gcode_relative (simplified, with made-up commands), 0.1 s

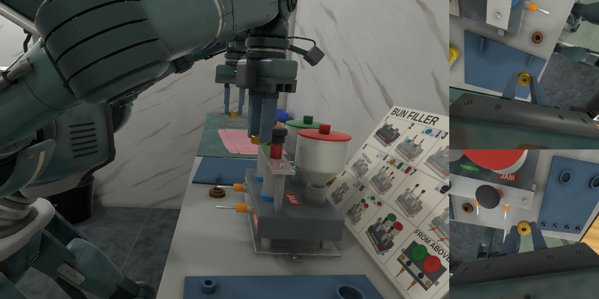R 464 -136 229, 0 -1 -100, 42 -91 0, 27. L 431 197 223, -1 2 -100, -100 -5 1, 26. Base. Camera 394 -633 330, 2 97 -26, 100 -1 5

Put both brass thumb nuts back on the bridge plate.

T1 G91 G1 X10.1 Y1.3 Z1.4 A0.0 B0.0 C0.0 S20.6
T2 G91 G1 X16.3 Y-19.6 Z2.0 A0.0 B-0.1 C2.1 S20.1
